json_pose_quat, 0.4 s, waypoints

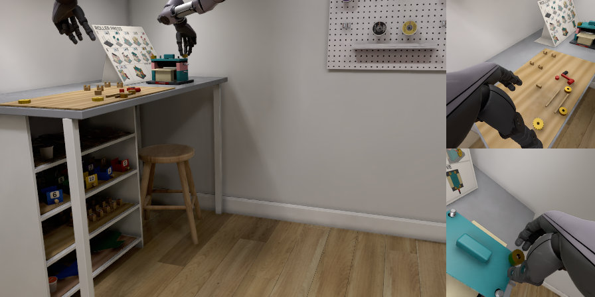R 361 -497 941, -1 1 -100, 25 -97 -1, 39, tips 15 20 125, 23 74 126, 5 74 125, -11 40 66, -27 38 59. L 160 200 1010, -12 -41 -90, -98 22 3, 96, tips 15 10 124, 26 -104 125, 5 -104 126, -11 -40 66, -27 -38 59. Base. Camera -1014 1071 998, 58 -78 -24, -81 -59 -1
{"right": {"position": [0.361, -0.497, 0.941], "rotation": [0.004, -0.992, -0.124, 0.003], "gripper": 0.039, "thumb": [0.015, 0.020, 0.125], "index": [0.023, 0.074, 0.126], "middle": [0.005, 0.074, 0.125], "ring": [-0.011, 0.040, 0.066], "little": [-0.027, 0.038, 0.059]}, "left": {"position": [0.160, 0.200, 1.010], "rotation": [0.181, 0.613, -0.759, 0.123], "gripper": 0.096, "thumb": [0.015, 0.010, 0.124], "index": [0.026, -0.104, 0.125], "middle": [0.005, -0.104, 0.126], "ring": [-0.011, -0.040, 0.066], "little": [-0.027, -0.038, 0.059]}, "base": [0.000, 0.000, 0.000]}

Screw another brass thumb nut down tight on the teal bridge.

{"right": {"position": [0.361, -0.496, 0.941], "rotation": [0.005, -0.847, -0.532, 0.000], "thumb": [0.014, 0.019, 0.125], "index": [0.023, 0.074, 0.125], "middle": [0.005, 0.074, 0.126], "ring": [-0.012, 0.040, 0.065]}, "left": {"rotation": [0.181, 0.614, -0.758, 0.124], "thumb": [0.015, 0.011, 0.123], "index": [0.026, -0.105, 0.125], "middle": [0.005, -0.103, 0.126], "ring": [-0.012, -0.040, 0.065]}}
